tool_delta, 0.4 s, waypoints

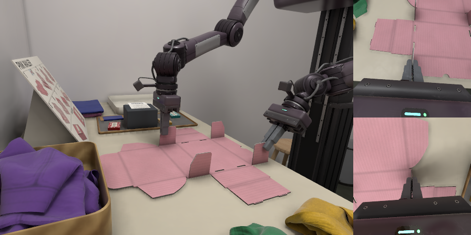R -32 237 684, -3 100 -2, -41 0 91, 2. L 257 235 583, -59 76 -26, -41 0 91, 2. Base. Camera 290, 1 27 96, 100 -4 0

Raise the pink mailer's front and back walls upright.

R473501486500554499498 L533500510501448500498 B500500500
